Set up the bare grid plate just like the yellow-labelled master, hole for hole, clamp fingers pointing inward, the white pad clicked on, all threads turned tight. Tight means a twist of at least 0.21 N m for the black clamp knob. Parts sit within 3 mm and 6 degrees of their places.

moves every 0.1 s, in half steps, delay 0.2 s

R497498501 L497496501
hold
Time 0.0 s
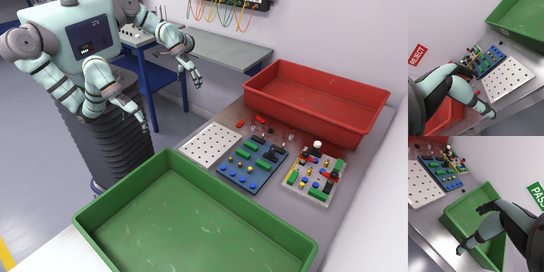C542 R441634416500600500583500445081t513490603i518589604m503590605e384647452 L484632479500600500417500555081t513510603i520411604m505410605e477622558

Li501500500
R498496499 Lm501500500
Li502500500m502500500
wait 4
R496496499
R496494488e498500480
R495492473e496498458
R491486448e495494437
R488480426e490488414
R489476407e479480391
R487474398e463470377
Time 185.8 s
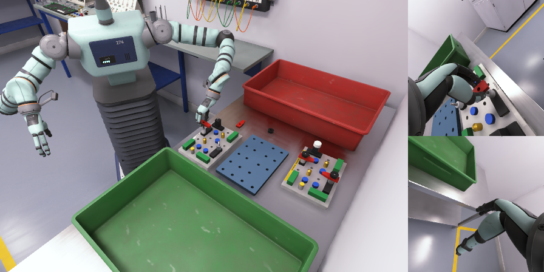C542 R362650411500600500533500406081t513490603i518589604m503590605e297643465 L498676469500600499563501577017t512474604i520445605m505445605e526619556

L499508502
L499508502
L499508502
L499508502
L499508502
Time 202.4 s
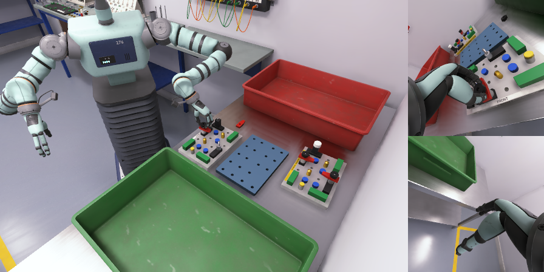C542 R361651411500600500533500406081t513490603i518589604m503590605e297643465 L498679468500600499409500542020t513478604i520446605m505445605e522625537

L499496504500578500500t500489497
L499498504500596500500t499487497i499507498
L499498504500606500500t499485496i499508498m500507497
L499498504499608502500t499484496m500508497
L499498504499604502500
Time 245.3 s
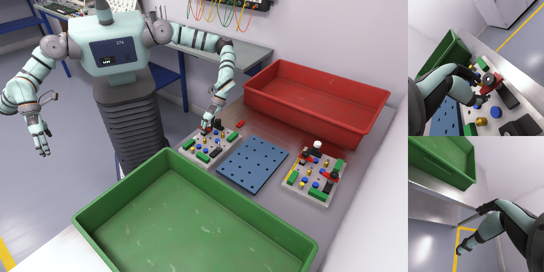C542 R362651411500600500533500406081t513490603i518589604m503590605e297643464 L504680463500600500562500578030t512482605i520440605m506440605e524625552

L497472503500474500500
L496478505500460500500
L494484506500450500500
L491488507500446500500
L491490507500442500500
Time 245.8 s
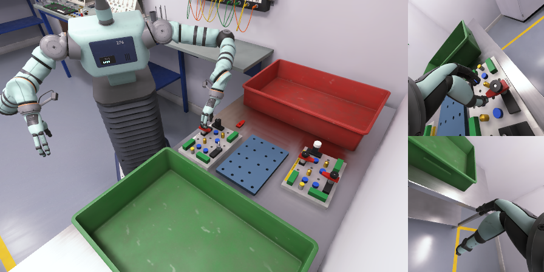C542 R362651411500600500533500406081t513490603i518589604m503590605e297643464 L503673464500600500542500591035t512484605i520437605m506437605e526618555

L491492507499440502500e499504504
L493494508499440502500
L493496508500438500500
L492498506500438500500
L492498506500440500500
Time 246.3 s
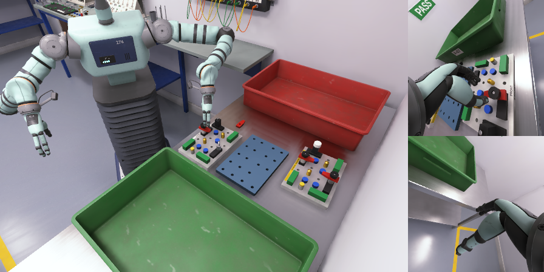C542 R362650411500600500533500406081t513490603i518589604m503590605e297643465 L501672466500600500488500599035t512485605i520437605m506437605e526615558

L491498507500440500500
L491498507501438498500
L491500507501440498500
L492502506500444500500
L492504506502446501500
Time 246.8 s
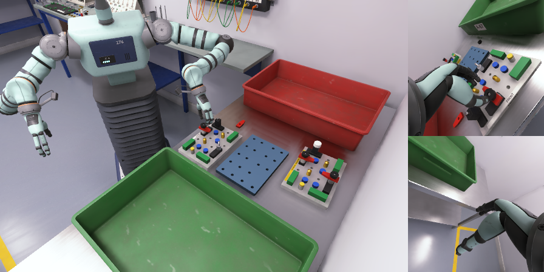C542 R362650411500600500533500406081t513490603i518589604m503590605e297643465 L499672467500600499436501576035t512485605i520437605m506437605e525622550

L494506506503454499500
L496508505503466499500
L496508505502478501500
L497506503500486500500
L497504503
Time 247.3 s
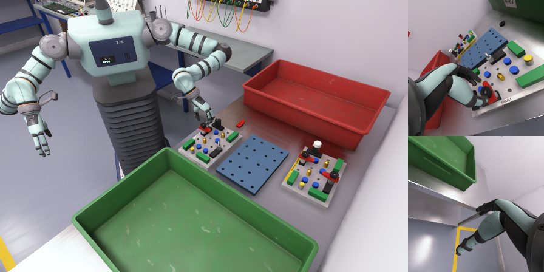C542 R362651411500600500533500406081t513490603i518589604m503590605e297643465 L498674468500600500410500544035t512485605i520437605m506437605e522628540

L499502504500498500500
hold
hold
hold
L500504500502500501500
L500512500
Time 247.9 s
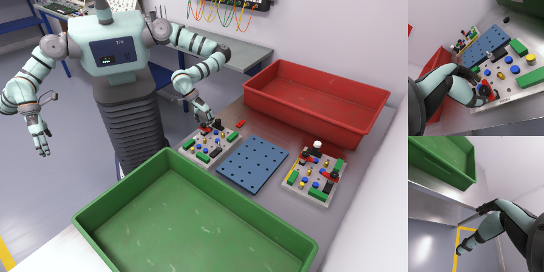C542 R362651411500600500533500406081t513490603i518589604m503590605e297643465 L498675468500600499408500540035t512485605i520437605m506437605e521629538

L499514502
L499512502
L499508502
L499504502
hold
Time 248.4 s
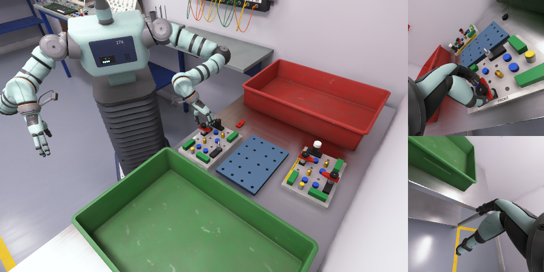C542 R362651411500600500533500406081t513490603i518589604m503590605e297643465 L498679468500600500408500540035t512485605i520437605m506437605e520631538

hold
Lt500496500i500503500m500503500
Lt500494500i500505500m500505500
hold
Lt500495500i500505500m500505500
Lt500495500i500505500m500505500
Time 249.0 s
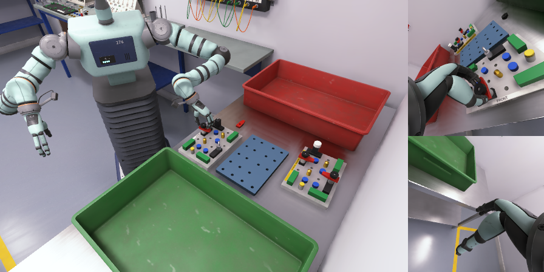C542 R362651411500600500533500406081t513490603i518589604m503590605e297643465 L498680468500600500408500540030t512482605i520439605m506439605e520631538

Li500505500m500505500
Lt500496499i500502500m499502499
Lt501485495i499506498m499506497
Lt503476491i498510496m499510495
Lt503474490i498512496m500512495
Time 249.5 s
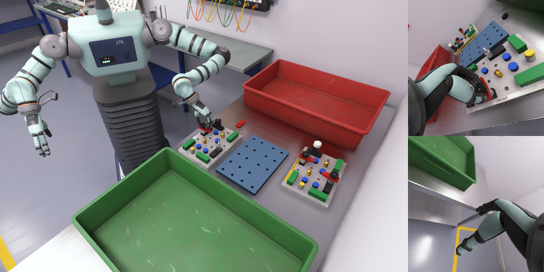C542 R362651411500600500533500406081t513490603i518589604m503590605e297643465 L498680468500600500408500540022t512478605i520444606m505443605e520631538

Lt503475490i498513496m500513495
hold
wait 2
L499496502500508500500
L499496502498520499500t502477491
L501496503498536499500t501483495i499509498m499510497
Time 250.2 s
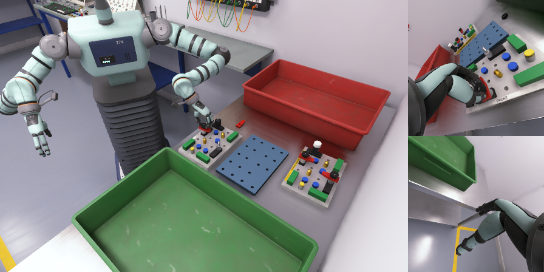C542 R362651411500600500533500406081t513490603i518589604m503590605e297643465 L498680468500600500409500541019t513476604i520444605m506443605e520631538

L501496503500554500500t501484495i499508498m499509497
L499498502500572500500t500483495i499509498
L499498502500584500500t500480493i498509497m500510496
L501498503499596502500t500478492i498510497m500511496
L501498503499604502500t500477491i498511496m500512495
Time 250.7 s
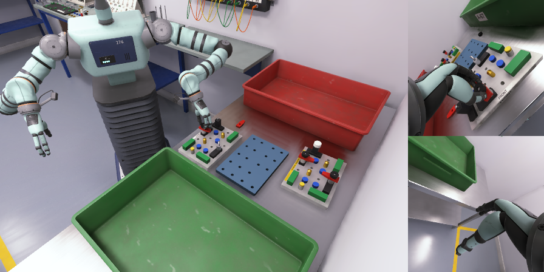C542 R361650411501600500533500406081t513490603i518589604m503590605e297643465 L498680468500600501438500579019t514476604i520445605m505444605e523627548

L501498504499600502500
L501498503499594502500
L502496501499592502500
L502496501499590502500
L500496500497580501500
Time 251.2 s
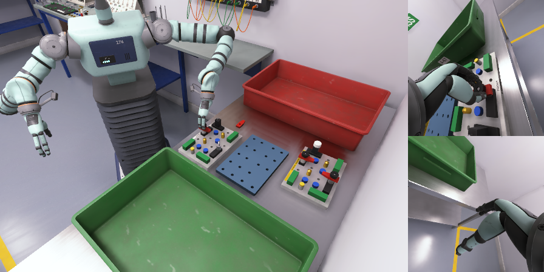C542 R362651411500600500533500406081t513490603i518589604m503590605e297643465 L498680468501600501525499597019t514476604i520445605m505444605e526614557

L500496500497568501500
L497496501499552502500t497478492m500511496
L497496501501534503500
L497496501502518501500
L497496501
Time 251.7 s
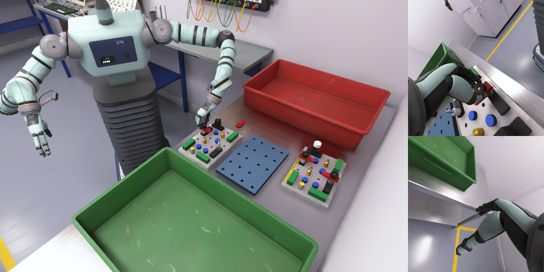C542 R362650411500600500533500406081t513490603i518589604m503590605e297643465 L498680468500600499577500564018t516476604i520444605m505445605e526617552

hold
Lt495478492i499511497m500510496
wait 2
Lt494478491
L497496501
hold
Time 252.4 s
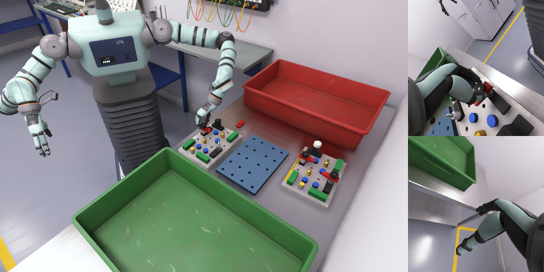C542 R362650411500600500533500406081t513490603i518589604m503590605e297643465 L498680468500600500580500560018t516476604i520445605m505445605e525618550

hold
L497496501500484500500t495485495i499507498m500507497
L497496501500464500500t499496499i500502499m500502499
L499496502500438500500t501501500i500499500m500499500
L499496502500418500500t502501500i500498500m500499500
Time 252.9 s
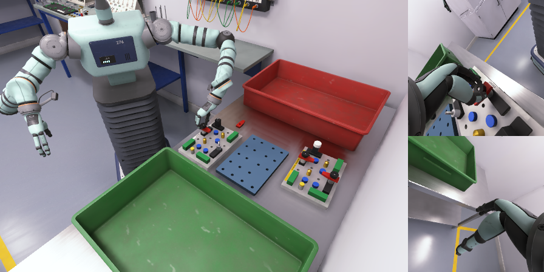C542 R362651411500600500533500406081t513490603i518589604m503590605e297643465 L498680468500600500574500567019t514476604i520445605m505444605e526618551

L499498504498410499500t502501500i500497500m500499500
L497498503498412499500t501499500i500499500m500501500
L498496499497430501500t501503500i500497500m500497500
L501496498498450499500t498498500i500501500m501500500
L500496500499474497500t498500500i500504500
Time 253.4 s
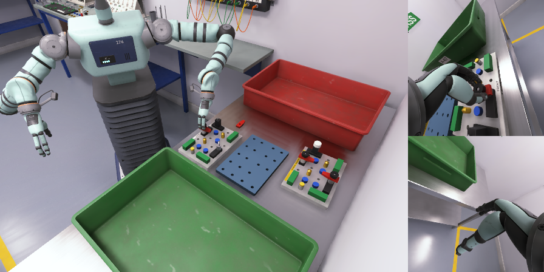C542 R362651411500600500533500406081t513490603i518589604m503590605e297643465 L498680468500600501509499600024t515478604i520442605m505442605e526612556

L497496501t498500500i500504500
L497496501500518500500i500504500
L497498501502544501500i500504500m499500500
L499498502502566501500i500504500
L501498503500580500500t500497500i499501500m499502500
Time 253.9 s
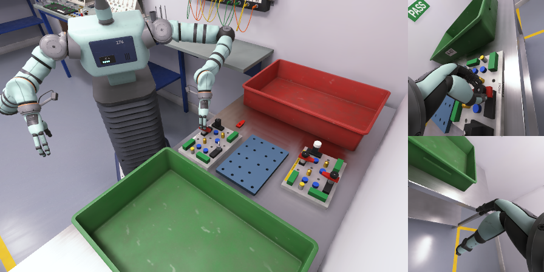C542 R362650411500600500533500406081t513490603i518589604m503590605e297643465 L498680468500600500503500600024t513480605i520445605m506442605e526614556

L502496501498578499500t501487497i499504498m500506498
L500494500497566501500t501478493i498509496m500510496
L500494500499544502500t501476492i498513496m500510496
L497496501499520502500
Lt499481494i499510497
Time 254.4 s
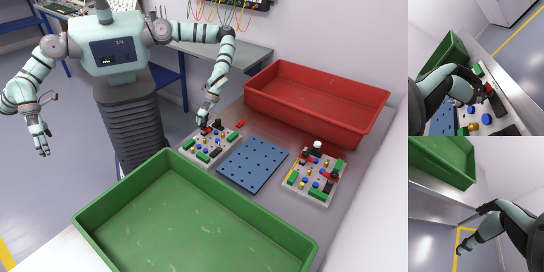C542 R362651411500600500533500406081t513490603i518589604m503590605e297643465 L498680468500600500562500578019t514477604i520446605m505444605e526612553

Lt498483495i499509498m500507498
Lt499481494i499510497m500508497
L499496502501488498500t499490498i499505499m500504499
L499496502501466498500t500499500i499500500m500500499
L499496502500444500500t500501500i499498500m500499500
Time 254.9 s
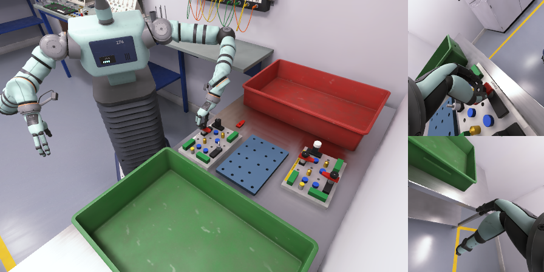C542 R362650411500600500533500406081t513490603i518589604m503590605e297643465 L498680468500600500565500576019t515477604i521447605m505445605e526613553

L499498504500426500500t501501500i500498500m500499500
L497498503500420500500t502498500i500500499m500502500e500510511
L499496502499430502500t501500500i500500499m500502500
L502496501498446499500t500503500i500497500m500497500
L500496500498470499500i500496500m500496499
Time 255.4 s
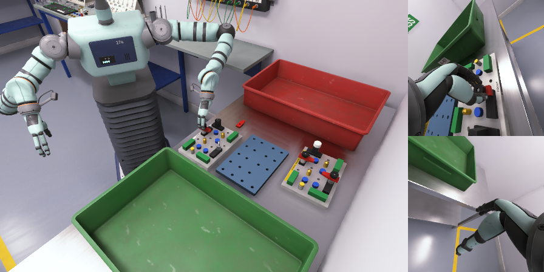C542 R361651411500600500533500406081t513490603i518589604m503590605e297643465 L497680468500600501511499599022t515479605i520445605m505443605e526611556

Lt500503499m500497499
L497496501500498500500t499501500i500497501m500499500
L499498502t498495500i500502501m500502501
Li500504500m500503501
Lt499494500i500506500m500504501
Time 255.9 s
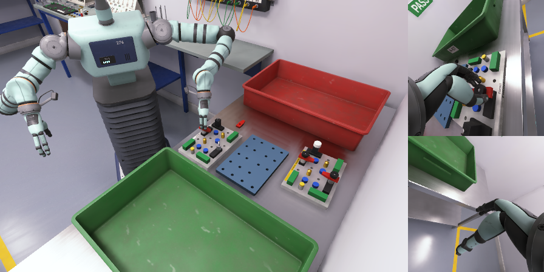C542 R362650411500600500533500406081t513490603i518589604m503590605e297643464 L498679468500600500492500600029t514482604i520441605m505439605e526613556

Lt499500500i500506500m500505500
L499496502i500506500m500506500
Lt500494499i499503499m500503499
Lt501483495i498506497m500506497
Lt503474491i498509496m499509495
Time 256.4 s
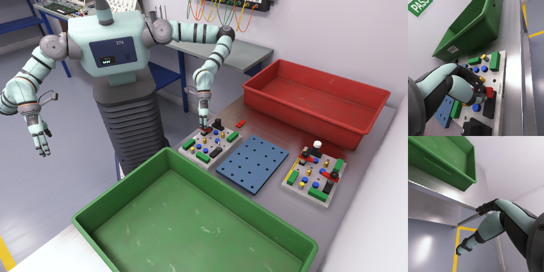C542 R362651411500600500533500406081t513490603i518589604m503590605e297643464 L498679468500600500492500600022t513480605i521447606m505444606e526613556

L501496503500506500500t503474490i498511496m499511495
L499496502500524500500i498512496
L499498504500546500500t502477491m500512495
L499498504500568500500
L501496503500582500500
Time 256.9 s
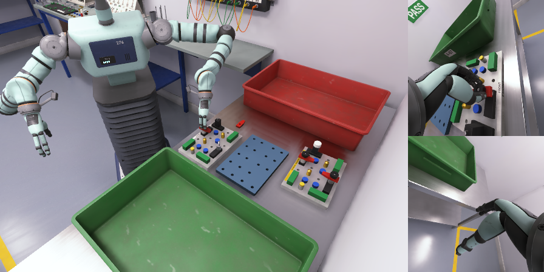C542 R362650411500600500533500406081t513490603i518589604m503590605e297643464 L498680468500600500505500600018t514476604i520446605m504444605e526612556

L502496501500576500500t497477491i499514495m500510496
L498496499499562502500t494478492
L497494501499540502500
L497494501500518500500t491477492
hold
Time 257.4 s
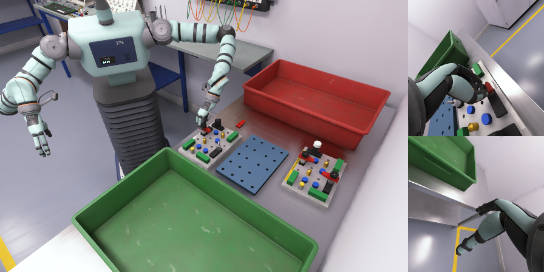C542 R362651411500600500533500406081t513490603i518589604m503590605e297643464 L498680468500600500563500578017t520475604i521446605m504447604e526612553

hold
Lt490477491m501508497
hold
Lt488477491i498513496
hold
hold
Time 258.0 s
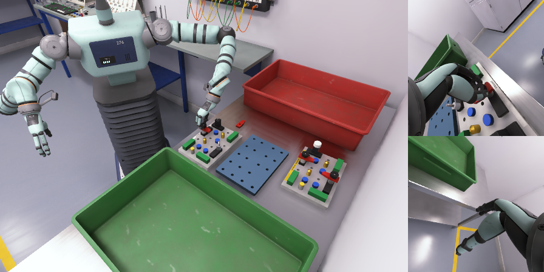C542 R362650411500600500533500406081t513490603i518589604m503590605e297643464 L498680468500600500565500576017t520475604i521446605m505446605e526612552

L497496501t488477490
hold
hold
hold
hold
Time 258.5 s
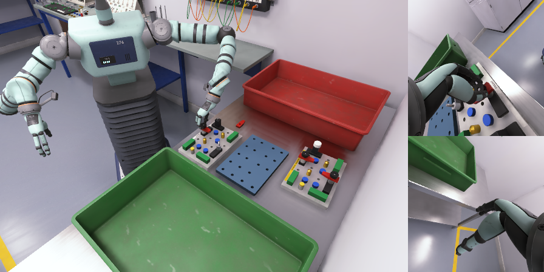C542 R362650411500600500533500406081t513490603i518589604m503590605e297643464 L498680468500600500565500576017t518476605i521446605m505446605e526612552

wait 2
L499496502500478500500t494485495i498508498m500506498
L499496502500454500500t498496499i500502499m500501499
L499498502500436500500t501501500i500499500m500500499
L497498503500426500500t501502500i500498500m500499500
L497498503498426499500t502500500i500499500m500501500e499516508
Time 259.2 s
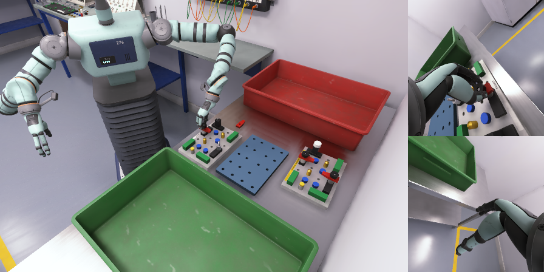C542 R362651411500600500533500406081t513490603i518589604m503590605e297643464 L498680468500600501551499586018t516476604i521446606m505445606e526610554

L499496502498436499500t501500500i500499500m500501500
L500496500498456499500t496499500i499506500
L500498500498480499500t496490498i498506499m500505498
L499498502498506499500t498481494i497509497m500509496
L501498504500532500500t501476492i497510496m500511496
